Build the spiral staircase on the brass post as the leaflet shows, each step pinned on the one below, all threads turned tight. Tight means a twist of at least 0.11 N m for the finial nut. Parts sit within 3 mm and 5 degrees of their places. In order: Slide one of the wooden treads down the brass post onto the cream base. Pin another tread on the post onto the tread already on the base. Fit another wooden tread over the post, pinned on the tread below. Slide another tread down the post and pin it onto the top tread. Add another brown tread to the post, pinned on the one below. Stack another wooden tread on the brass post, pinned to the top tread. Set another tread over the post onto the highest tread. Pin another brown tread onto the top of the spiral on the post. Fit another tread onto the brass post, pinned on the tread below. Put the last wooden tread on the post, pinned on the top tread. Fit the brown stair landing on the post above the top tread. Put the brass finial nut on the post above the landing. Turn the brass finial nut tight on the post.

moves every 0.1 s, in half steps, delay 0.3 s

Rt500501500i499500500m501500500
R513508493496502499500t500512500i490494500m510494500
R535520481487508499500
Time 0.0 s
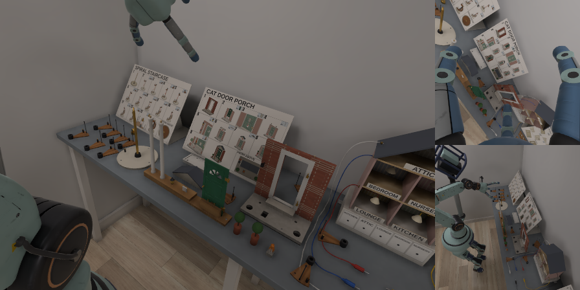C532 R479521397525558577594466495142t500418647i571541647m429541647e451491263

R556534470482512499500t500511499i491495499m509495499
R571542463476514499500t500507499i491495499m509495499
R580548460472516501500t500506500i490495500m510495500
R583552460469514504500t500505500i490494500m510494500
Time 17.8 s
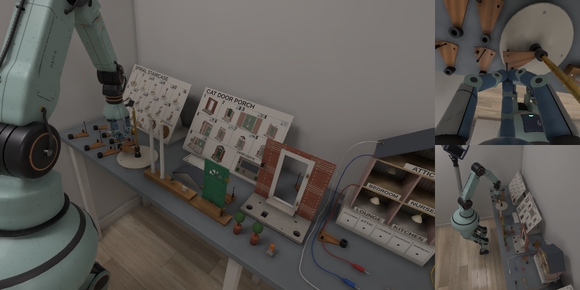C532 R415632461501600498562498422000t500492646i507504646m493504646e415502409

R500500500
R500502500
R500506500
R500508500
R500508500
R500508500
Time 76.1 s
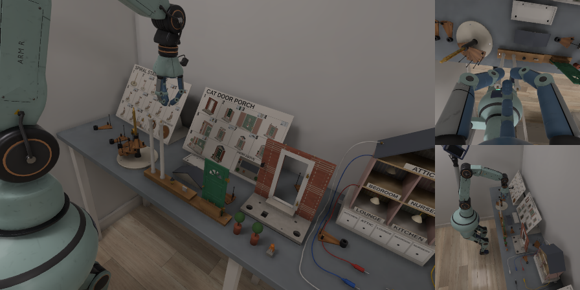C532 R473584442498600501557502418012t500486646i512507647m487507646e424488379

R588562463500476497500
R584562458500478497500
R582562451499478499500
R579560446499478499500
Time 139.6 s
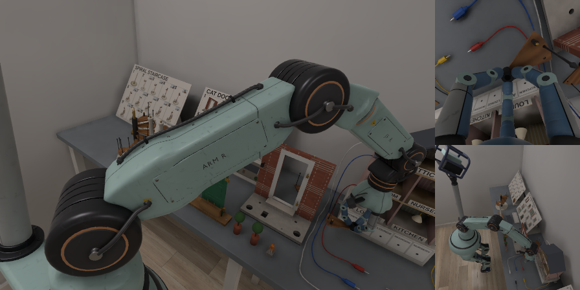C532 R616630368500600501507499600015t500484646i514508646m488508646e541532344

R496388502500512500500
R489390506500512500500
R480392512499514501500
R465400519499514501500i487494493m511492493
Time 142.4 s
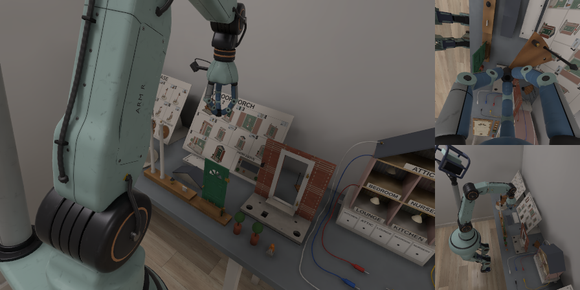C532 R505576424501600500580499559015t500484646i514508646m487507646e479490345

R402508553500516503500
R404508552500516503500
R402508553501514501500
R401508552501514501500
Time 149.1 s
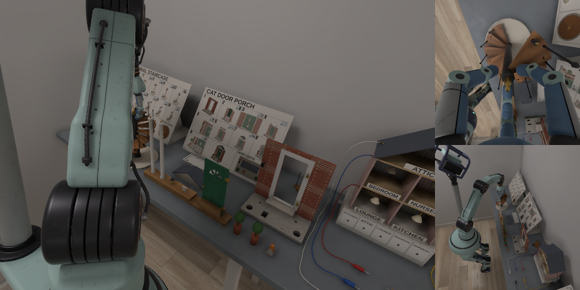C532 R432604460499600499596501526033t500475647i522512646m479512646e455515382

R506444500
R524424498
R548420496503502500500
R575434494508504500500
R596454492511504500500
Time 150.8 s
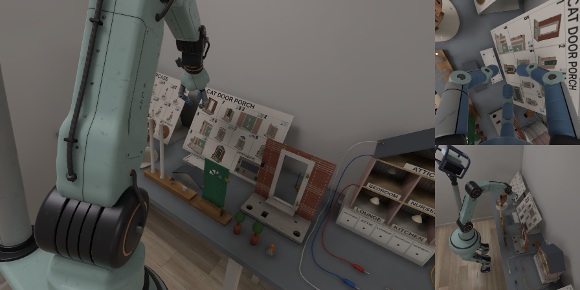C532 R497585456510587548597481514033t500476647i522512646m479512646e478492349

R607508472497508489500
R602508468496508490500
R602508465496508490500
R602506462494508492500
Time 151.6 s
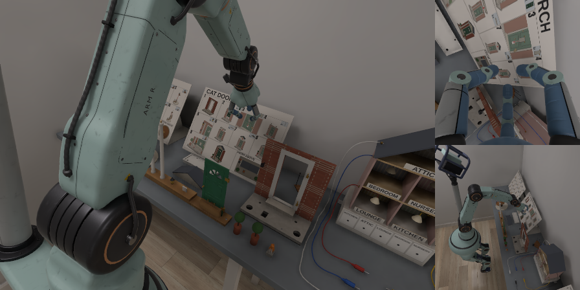C532 R543588443527584547594467505033t500476647i522512646m479512646e489494349

R595512455468506516500
R595516455468506519500
R595526455472504520500
R592540455475504520500
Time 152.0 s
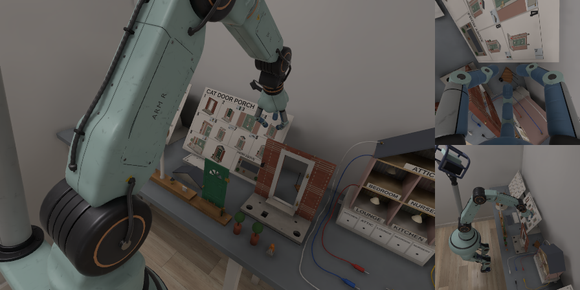C532 R564590433525592531596472506033t500476647i522512646m479512646e499500354

R584556458478504518500
R576570464482504516500
R562584470488504513500
R548596476492504509500
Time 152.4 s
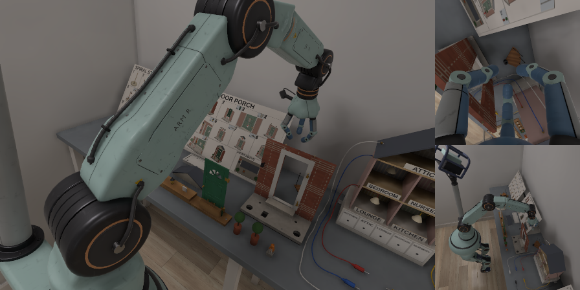C532 R584597424510599510599489507033t500476647i522512646m479512646e517517362

R531600485493502504500
R520600491496502502500
R510584496499502501500
R504564498
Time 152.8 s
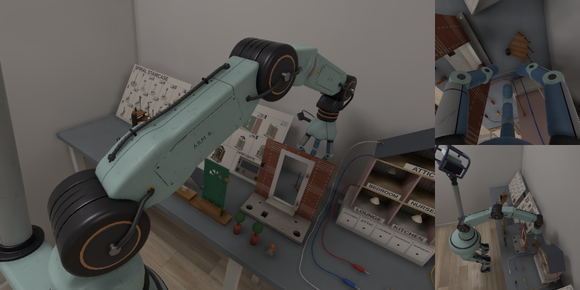C532 R596615418501600501600499505033t500476647i522512646m479512646e530535366

R501532501
hold
hold
hold
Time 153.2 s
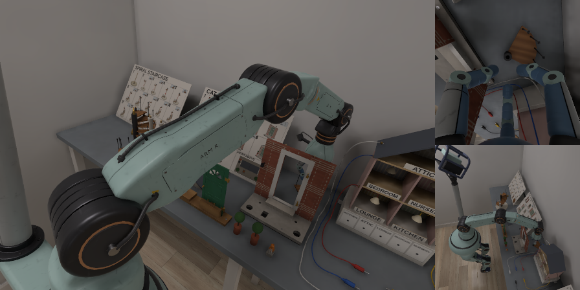C532 R598632417500600500600500504033t500476647i522512646m479512646e533542367

R500510500501500499500
R499520501
R499522501
R500524500
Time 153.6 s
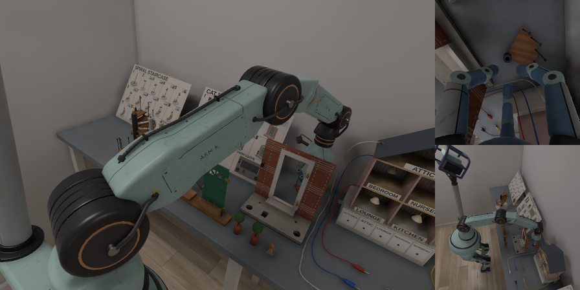C532 R598632417500600500600500504033t500476647i522512646m479512646e533542367

R500532500
R500538500
R500544500
R500548500
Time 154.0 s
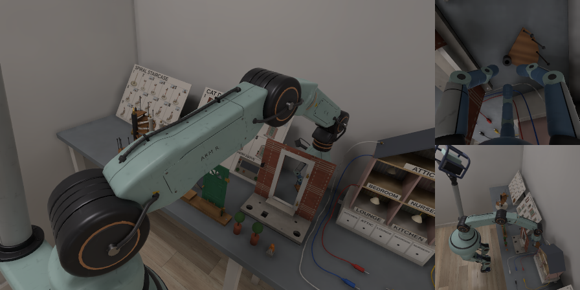C532 R598637417501600500600499504033t500476647i522512646m479512646e533544368

R500542500
R500528500
R500518500
R500512500
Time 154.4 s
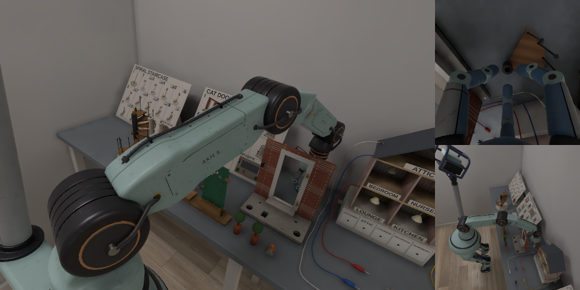C532 R598647417501600500600499504033t500476647i522512646m479512646e535550369

R500508500
hold
hold
Rt500506500i496498500m504497500
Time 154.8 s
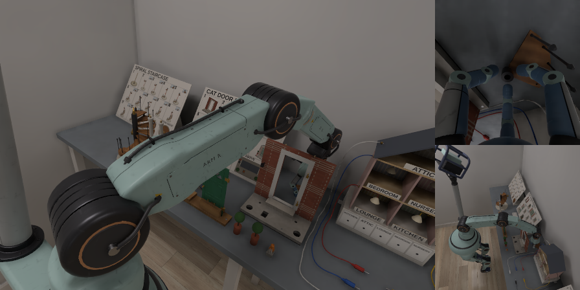C532 R598651417501600500600499504033t500476647i522512646m479512646e535551369

hold
Rt500506500i496498500
Rt500506500i496498500m504498500
Rt500506500i496498500m504498500
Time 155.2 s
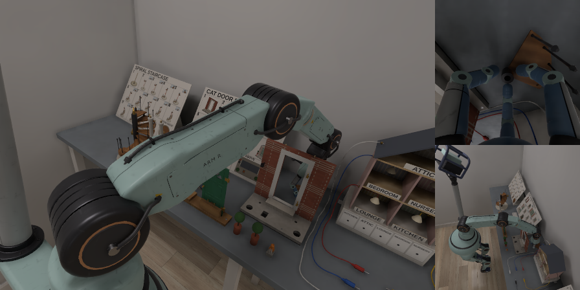C532 R598651417501600500600499504027t500480647i519511647m481511646e535551369

Rt500506500i496498500m504498500
Rt500501500i498499500m500499500
Rt500504497i495497497m505497497
Rt500508495i489494494m510494494
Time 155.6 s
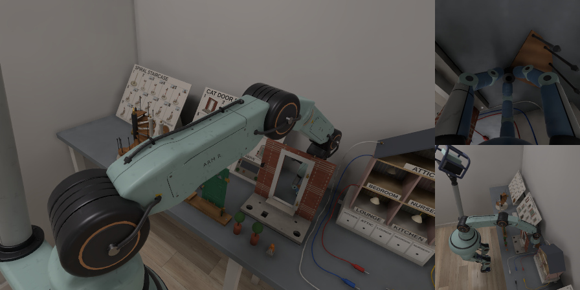C532 R598651417501600500600499504018t500485647i516509647m485509647e535551369

Rt500512494i486492492m514492492
R500498500t500511495
R500490500
R500480500
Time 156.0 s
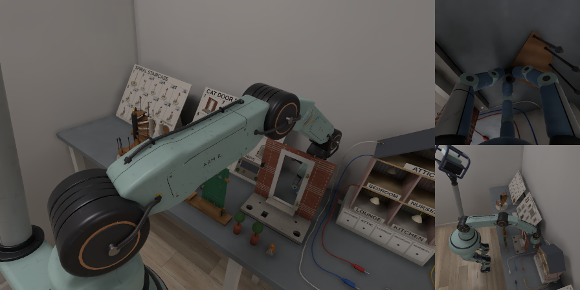C532 R598651417501600500600499504015t500487646i515509646m486508646e535551369

R500466500
R500454500
R500444500
R500440500
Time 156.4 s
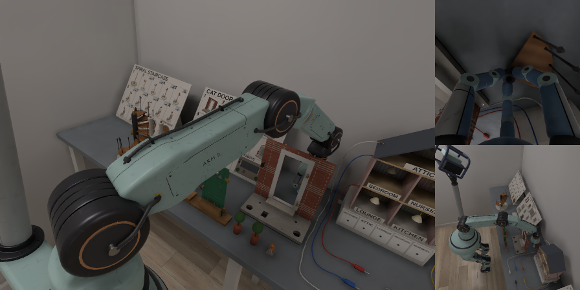C532 R598647417501600500600499504015t500487646i515509646m486508646e535549369

R499450499
R500464500
R500482500
hold
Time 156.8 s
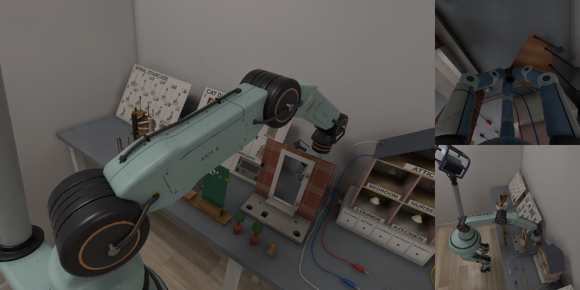C532 R598635417501600501600499504015t500487646i515509646m486508646e533542368

hold
hold
R499472501500494500500
R496442502500488500500
R489416503500482500500
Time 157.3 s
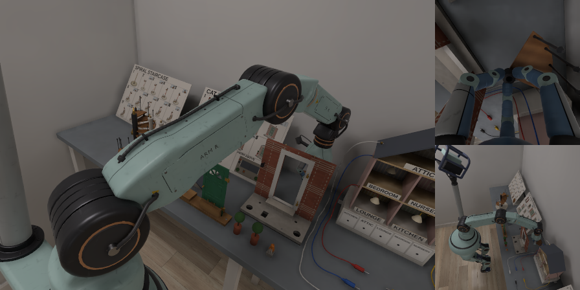C532 R598633417501600500600499504015t500487646i515509646m486508646e532541367

R482402508500476500500m514494493
R471398513501472501500
R458400518501470501500
R443412523500468500500
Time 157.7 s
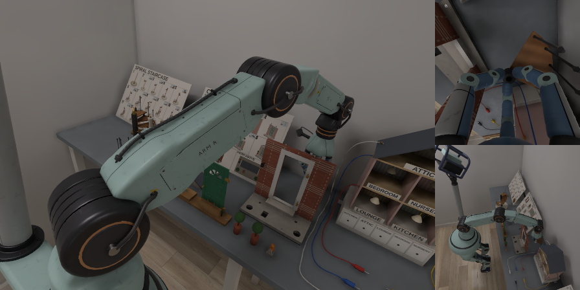C532 R596619417501600501599499514015t500487646i515509646m486508646e529533366

R429424529500466500500
R417438535499464501500
R409452538499464501500
R405466539500462500500
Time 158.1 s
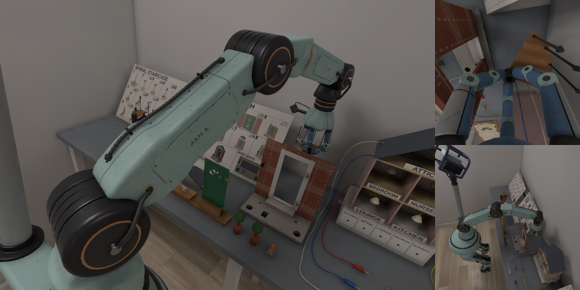C532 R586599422501600502593498537015t500487646i515509646m486509646e519521364

R403476538501462501500
R400480535500462503500
R400480529499462501500
R400480524500462500500
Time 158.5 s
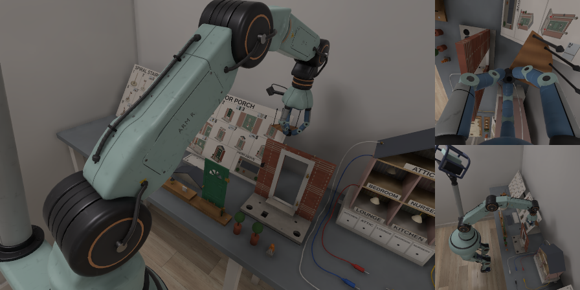C532 R566589429501600502579498561015t500487646i515509646m486509646e508512364

R399480519501462501500
R398480514500462503500
R397480510500462503500
R394480504501464501500
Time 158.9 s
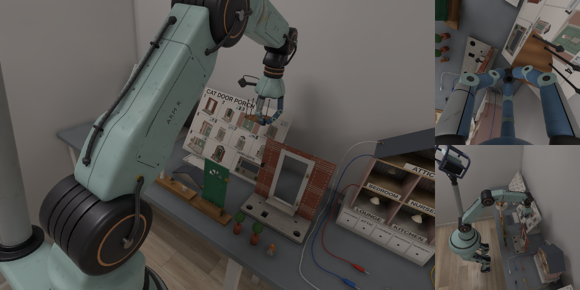C532 R544585435501600502558498581015t500487646i515509646m486509646e497504362

R391480498501464501500
R389478491499464501500
R394480487499464501500
R392482486501466501500t500509496i486492492m513492493
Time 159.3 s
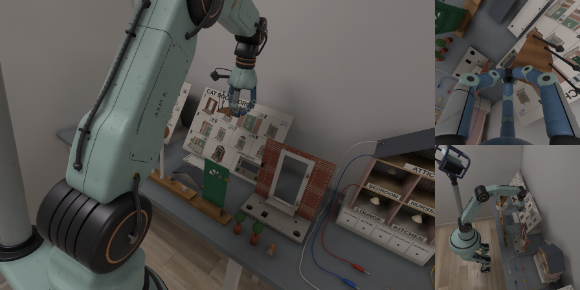C532 R524582436500600502537498593015t500487646i515509646m486509646e489499359

R394484484501470501500
R393488481499472501500
R395496483499474501500
R413510487500478503500
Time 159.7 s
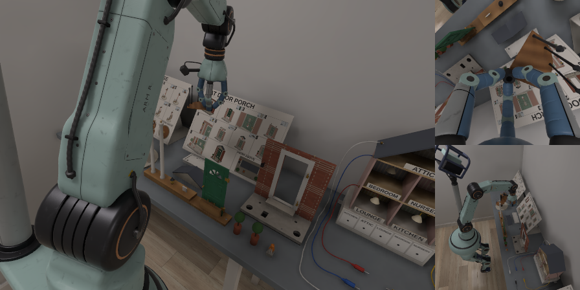C532 R498577433499600503508497600015t500487646i515509646m486509646e478492349

R442520491500486503500
R469516495500492503500
hold
R500500500499500501500
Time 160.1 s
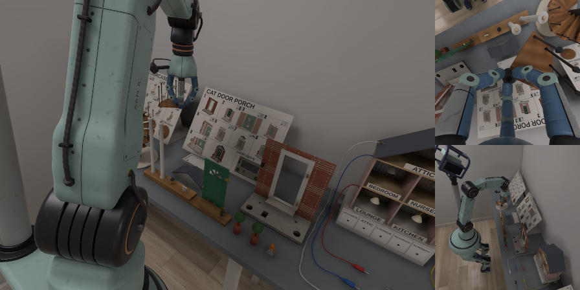C532 R478577429499600503490497599015t500487646i515509646m486508646e474490345

hold
hold
hold
B500503500
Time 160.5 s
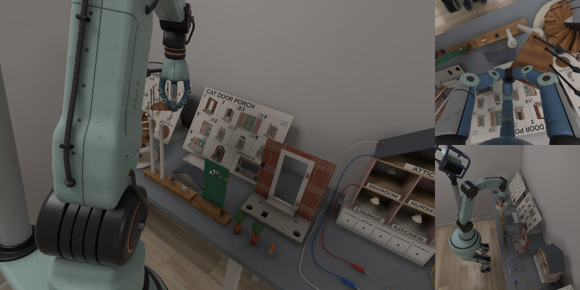C532 R475579429498600502488498599015t500487646i515509646m486508646e474490345

B500507500
B500513500
B500518500
B500524500
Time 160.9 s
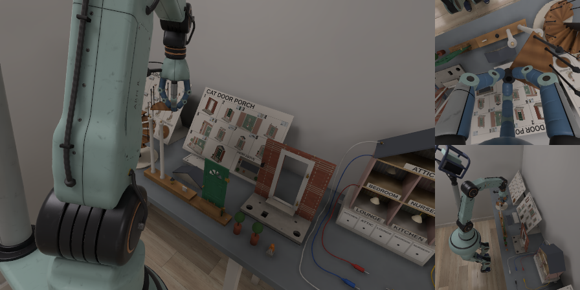C532 R475579429498600502488498599015t500487646i515509646m486508646e473490346

B500527500
B500531500
B500534500
B501536500
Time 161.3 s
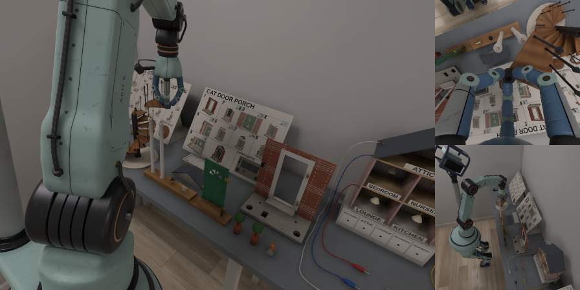C532 R467579435498600502488498599015t500487646i515509646m486508646e465490352

B501536500
B500536500
B500536500
B500534500
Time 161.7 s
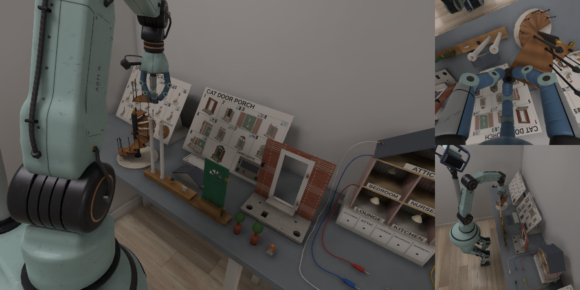C532 R456579443498600502488498599015t500487646i515509646m486508646e456490358

B500532500
B500529500
B500525500
B500520500
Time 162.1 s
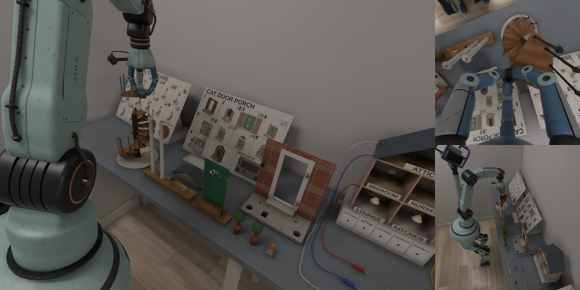C532 R443579452498600502488498599015t500487646i515509646m486508646e443490367

B500516500
B500510500
R501500499 B500505500
hold
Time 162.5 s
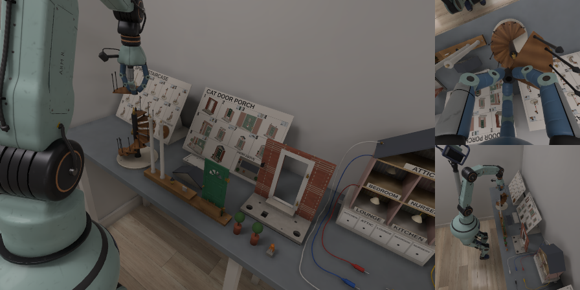C532 R434579458498600502488498599015t500487646i515509646m486508646e433490375

hold
hold
hold
R499512501
